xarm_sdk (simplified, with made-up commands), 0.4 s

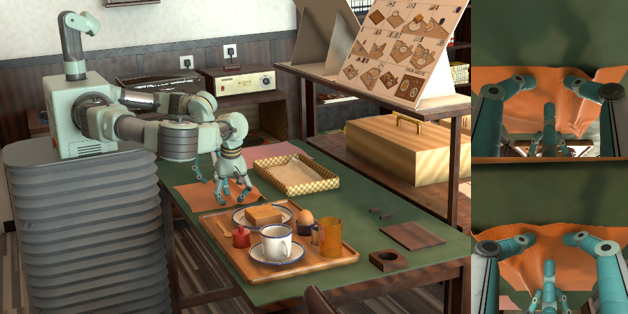R 385 -309 18, 1 26 -97, -84 53 13, 42, tips 0 -29 146, 25 14 146, -25 14 146. L 396 -124 19, -1 -26 -97, 89 44 -13, 43, tips 0 30 146, 25 -14 146, -25 -15 147. Base. Camera -201 -2000 702, 32 90 -30, 93 -36 -6
right.set_servo_cartesian([384.6, -309.0, 18.4, 172.4, 13.0, -123.9])
right.set_gripper_position(250)
right.move_thumb(0.0, -29.0, 145.9)
right.move_index(24.9, 14.4, 146.1)
right.move_middle(-25.2, 14.4, 146.1)
left.set_servo_cartesian([396.0, -124.5, 18.8, -172.6, 13.2, 117.8])
left.set_gripper_position(255)
left.move_thumb(0.0, 30.3, 146.3)
left.move_index(24.5, -14.3, 146.4)
left.move_middle(-25.4, -14.6, 146.6)
base.move(0.0, 0.0, 0.0)

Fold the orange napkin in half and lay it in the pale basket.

right.set_servo_cartesian([381.2, -309.3, 24.9, 172.2, 13.0, -124.0])
right.set_gripper_position(326)
right.move_thumb(0.0, -40.8, 149.9)
right.move_index(31.0, 17.3, 147.8)
right.move_middle(-25.6, 14.4, 146.2)
left.set_servo_cartesian([393.4, -124.9, 25.6, -172.5, 12.9, 117.9])
left.set_gripper_position(316)
left.move_thumb(0.0, 38.0, 149.2)
left.move_index(31.5, -17.3, 148.4)
left.move_middle(-25.3, -14.6, 146.5)
